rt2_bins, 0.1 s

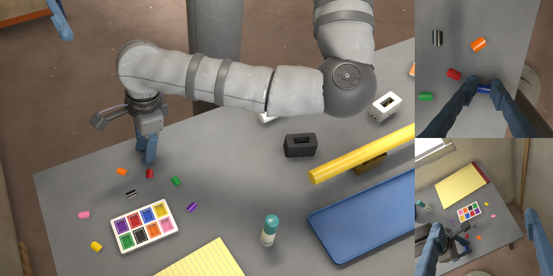R 497 -116 326, 57 47 -68, 54 -83 -13, 124. L 437 29 15, 8 -7 -99, -66 -76 0, 20. Camera 850 371 802, -52 -24 -82, -41 91 -1

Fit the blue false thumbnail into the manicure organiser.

0 128 128 128 128 128 128 0 128 128 130 128 128 128 216
